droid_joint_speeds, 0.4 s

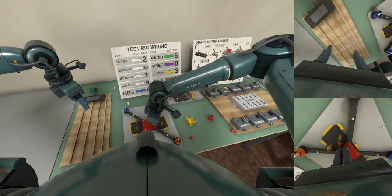R joints 99 19 -115 114 -92 66 20, 348 -36 34, 0 0 -100, -96 28 0, 5. L joints 117 68 -115 122 -82 85 16, 376 286 149, 1 0 -100, -58 -81 0, 68. Torso joints 371. Base. Head 0 48. Camera 108 0 477, 67 0 -74, 0 -100 0

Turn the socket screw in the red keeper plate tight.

[-0.02, 0.01, 0.03, 0.00, -0.01, 0.03, 2.23, 1.00, 0.00, 0.00, 0.00, 0.00, 0.00, 0.00, 0.00, 0.38, -0.001, 0.000, 0.000, 0.000, 0.00, 0.00]
